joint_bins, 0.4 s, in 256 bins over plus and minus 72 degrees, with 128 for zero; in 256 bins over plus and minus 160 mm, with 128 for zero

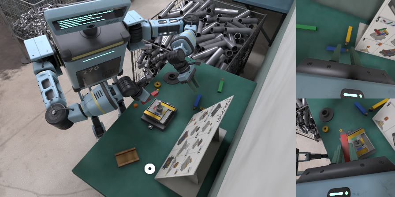R joints 103 9 -75 98 -89 66 -16, 406 152 163, -14 63 -77, 98 21 -1, 20. L joints 115 77 -91 133 -130 87 88, 475 402 149, 55 33 -77, 52 -86 0, 28. Torso joints 426. Base. Camera 1042 -206 1003, -56 31 -76, 49 87 -1

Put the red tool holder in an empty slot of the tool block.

125 116 127 111 137 133 99 0 128 128 128 128 128 128 128 65 128 128 128 128
